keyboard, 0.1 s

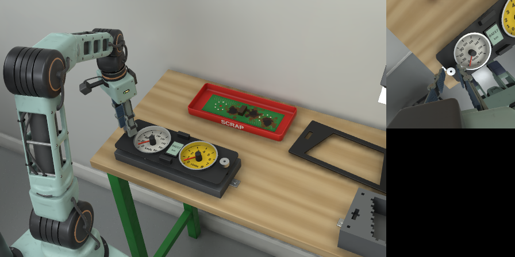R -285 1104 1143, 0 100 0, 60 0 -80, 36. Base. Camera 1163, -6 70 71, 100 9 0

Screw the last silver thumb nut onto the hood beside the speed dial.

> r1 q12
